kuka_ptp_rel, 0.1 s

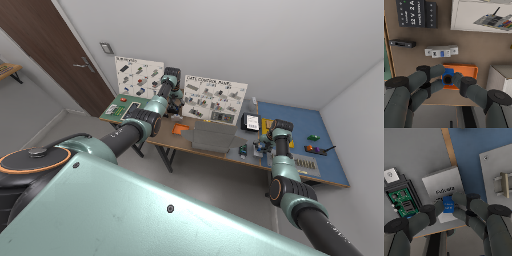R joints 34 1 52 1 -87 97, 591 -249 960, 0 0 -100, -13 -99 0, 9, tips 0 -13 145, 12 14 146, -12 13 146. L joints 48 9 46 6 -95 90, 645 329 1069, 0 0 -100, 12 -99 0, 8, tips 0 13 145, 12 -12 145, -12 -12 146. Torso joints 945. Base. Camera 123 25 1695, 52 20 -83, 35 -94 0

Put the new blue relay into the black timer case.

R: PTP_REL {A1 -0.34, A2 0.06, A3 2.21, A4 0.06, A5 -1.87, A6 0.01}
R: GRIP(0.0)
R: SET_thumb({thumb_x 0.0, thumb_y -1.0, thumb_z 1.0})
R: SET_index({index_x 0.0, index_y 0.9, index_z 0.6})
R: SET_middle({middle_x 0.0, middle_y 1.0, middle_z 0.5})
L: PTP_REL {A1 -0.03, A2 0.00, A3 0.06, A4 0.00, A5 -0.03, A6 0.01}
L: GRIP(0.0)
